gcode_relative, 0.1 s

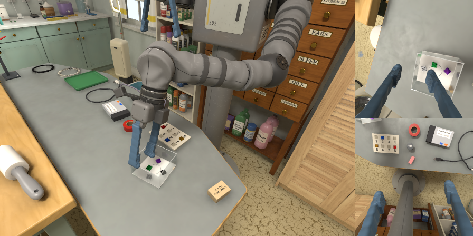R 400 -115 332, 0 0 -100, 8 -100 0, 124. L 722 72 94, 32 -1 -95, -95 -7 -32, 52. Camera 977 344 495, -67 -44 -60, -56 83 3

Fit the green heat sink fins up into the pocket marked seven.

T2 G91 G1 X-5.5 Y-3.0 Z-3.2 A-2.7 B2.9 C-0.2 S19.3
